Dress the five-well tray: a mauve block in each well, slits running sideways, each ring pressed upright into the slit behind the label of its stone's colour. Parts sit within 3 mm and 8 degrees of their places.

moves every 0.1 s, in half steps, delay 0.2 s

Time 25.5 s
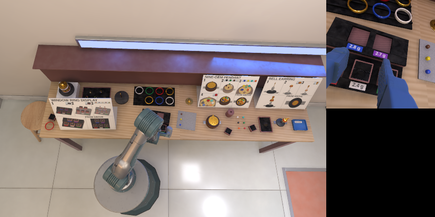C569 R506881365514578560598496483052e492736320

B503467500
B505458500
B506450500
B507444500
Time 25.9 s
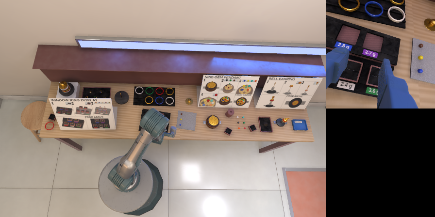C569 R515881365514578560598495483052e501736320

B507438500
B507434500
B508432500
B508431499
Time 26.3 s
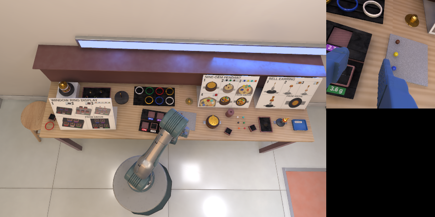C569 R538881365514578560598495483052e525736320

B508431499
B508433500
B507437500
B507442500
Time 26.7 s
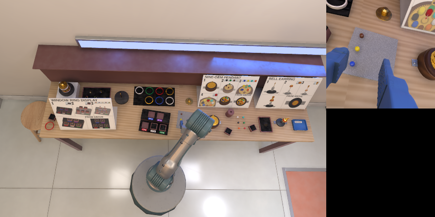C569 R568881365514578560598496483052e555736320

R496496499 B506448500
B505456500
B504465500
B503474500
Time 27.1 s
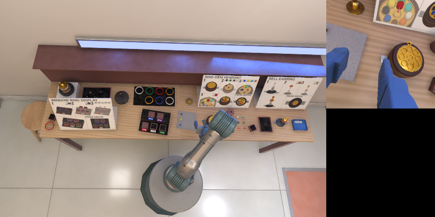C569 R594881365514578560598496483052e580735320

B502483500
hold
hold
hold
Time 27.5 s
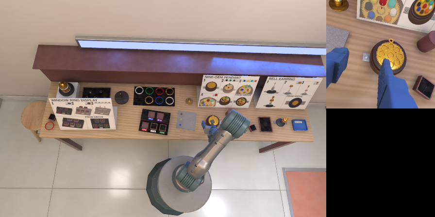C569 R606881365514578560598496483052e591735320

hold
hold
hold
hold
